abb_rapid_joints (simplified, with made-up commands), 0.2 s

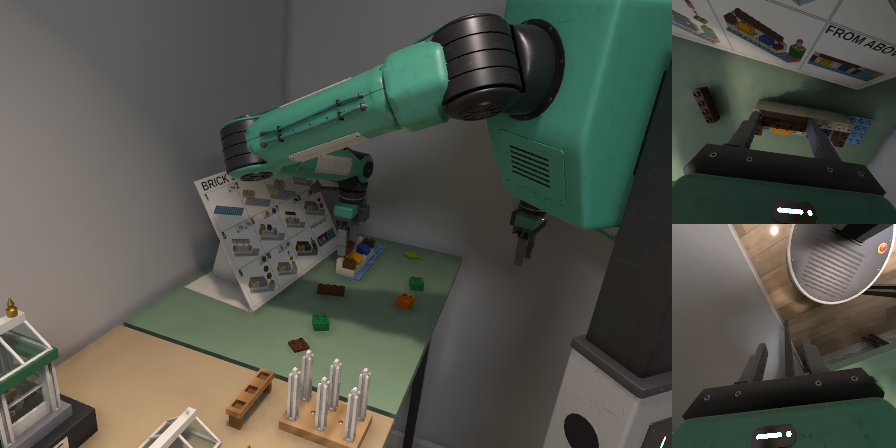R joints -5 22 -25 126 20 -111 5, 350 -197 83, -1 0 -100, -51 86 0, 50. L joints 57 39 -86 95 63 -75 -76, 546 192 67, 0 -1 -100, 71 -70 0, 70. Torso joints 791. Base. Camera -521 694 608, 85 -37 -38, -37 -93 7
T_ROB_R: MoveAbsJ [-4.7,22.4,-24.9,126.2,19.6,-111.2,4.6], v10, fine, tool0;
T_ROB_R: g_MoveTo 49.6;
T_ROB_L: MoveAbsJ [57.1,39.2,-86.2,95.0,62.8,-75.3,-76.0], v10, fine, tool0;
T_ROB_L: g_MoveTo 69.6;
Set_torso [791.3];
Set_base [0.0,0.0,0.0];

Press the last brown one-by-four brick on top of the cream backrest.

T_ROB_L: MoveAbsJ [58.1,41.3,-85.4,98.7,63.7,-77.2,-74.1], v150, fine, tool0;
